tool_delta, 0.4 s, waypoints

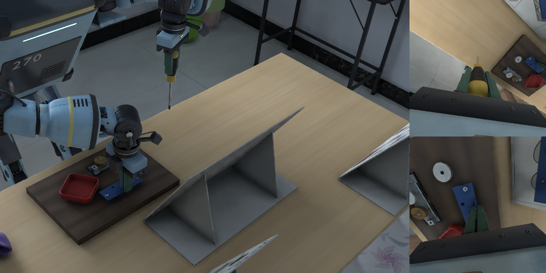R -123 1063 1087, -1 100 -1, 70 0 -71, 2. L -24 872 1383, 0 100 -1, -40 -1 -92, 29. Base. Camera 1895, 5 63 78, 100 -8 0

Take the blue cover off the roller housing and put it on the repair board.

R500500513500500500498 L500500500500500500471 B500500500
